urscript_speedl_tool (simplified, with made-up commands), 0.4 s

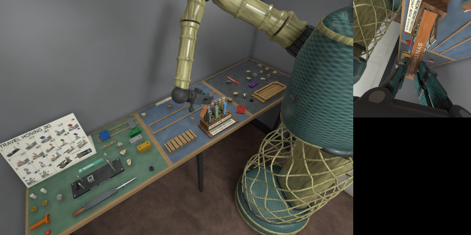R 106 676 810, 66 58 49, -60 1 80, 24. Base. Camera 954, -8 71 70, 99 11 0

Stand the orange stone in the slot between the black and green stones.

speedl(in_tool([0.000, -0.059, 0.043, -1.06, -0.38, -0.60]), a=5)
rq_move(218)
set_base([0.000, 0.000, 0.000])
